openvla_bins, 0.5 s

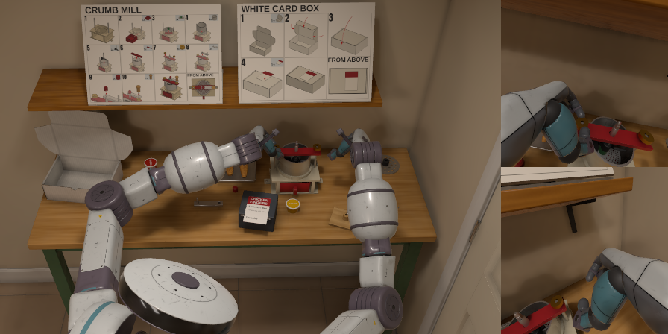R 299 -63 1922, -49 24 84, 65 -54 53, 25, tips 24 26 133, 25 90 135, 9 54 93. L 90 -63 1955, 60 36 71, 39 65 -65, 10, tips 25 -35 134, 26 -77 136, 9 -55 80. Base. Camera 2303, 1 -72 -69

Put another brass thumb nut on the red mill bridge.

128 128 128 128 128 128 54 128 128 128 128 128 128 128 128 128 128 129 129 128 128 128 19 128 131 129 127 124 130 128 127 127 128 128 128
